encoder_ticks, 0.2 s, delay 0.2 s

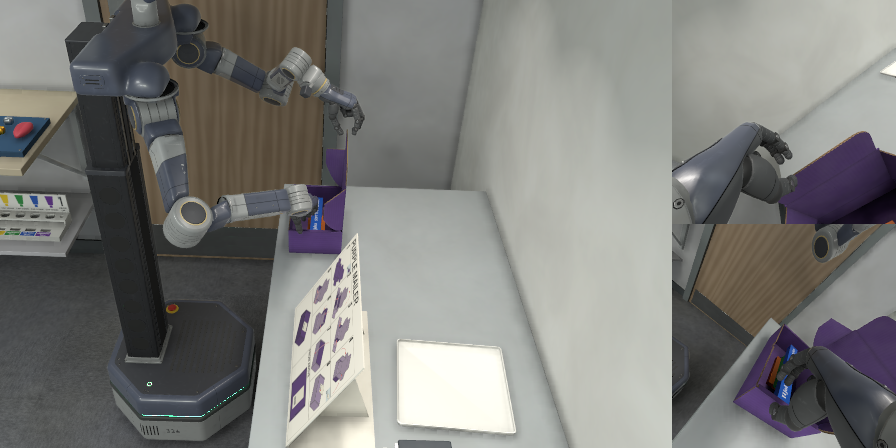R joints 61 60 -103 88 105 -52 -77, 430 -118 908, 9 18 -98, 0 98 18, 32, tips 15 23 125, 23 70 125, 6 70 125, -10 40 66, -21 39 60. L joints 12 62 -54 98 18 -98 50, 555 28 1137, 18 -1 -98, -98 2 -18, 22, tips 15 -28 125, 24 -65 126, 6 -66 125, -9 -41 66, -22 -39 60. Torso joints 674. Base. Camera 498 -1583 2001, 2 80 -60, 100 1 4
2738,2731,871,3054,3239,1452,1173,32,15,23,125,23,70,125,6,70,125,-10,40,66,-21,39,60,2179,2749,1428,3166,2250,927,2615,22,15,-28,125,24,-65,126,6,-66,125,-9,-41,66,-22,-39,60,674,0,0,2048

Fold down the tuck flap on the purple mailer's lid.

2739,2730,871,3054,3239,1452,1173,32,15,23,125,23,71,126,6,70,125,-10,40,67,-21,39,60,2172,2749,1425,3158,2242,921,2626,23,15,-28,124,23,-65,126,6,-66,125,-9,-41,67,-21,-39,59,674,0,0,2048
